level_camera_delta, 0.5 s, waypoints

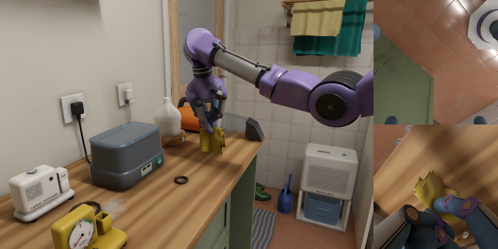R 77 278 839, 16 98 12, -88 9 46, 0, tips 0 21 146, 10 0 178, 0 -23 109, -10 0 178. L -120 133 -113, 0 100 0, 45 0 89, 195, tips 0 110 179, 110 0 179, 0 -110 179, -110 0 179. Camera 379, -1 30 95, 100 2 0

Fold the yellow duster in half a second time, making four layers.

R500500500500500500500t500510486i495500498m500497503r505500498 L500500500
